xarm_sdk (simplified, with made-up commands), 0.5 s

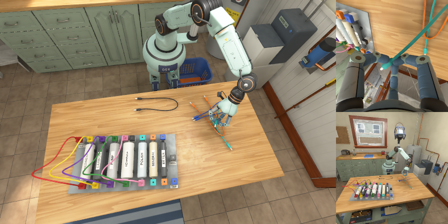R 631 140 188, 31 -37 -88, 48 86 -19, 7, tips 0 -15 132, 7 6 131, -4 10 130. Base. Camera 884 -197 937, -42 12 -90, 19 98 4
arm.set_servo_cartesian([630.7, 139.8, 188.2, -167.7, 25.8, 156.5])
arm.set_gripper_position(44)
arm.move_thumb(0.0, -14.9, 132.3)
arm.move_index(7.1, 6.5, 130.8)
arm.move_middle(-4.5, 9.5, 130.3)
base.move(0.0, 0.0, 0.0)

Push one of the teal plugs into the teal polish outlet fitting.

arm.set_servo_cartesian([595.2, 159.9, 320.6, -147.6, 35.0, 188.6])
arm.set_gripper_position(0)
arm.move_thumb(0.0, -0.7, 123.4)
arm.move_index(-5.3, -3.2, 118.8)
arm.move_middle(5.8, -3.2, 119.3)
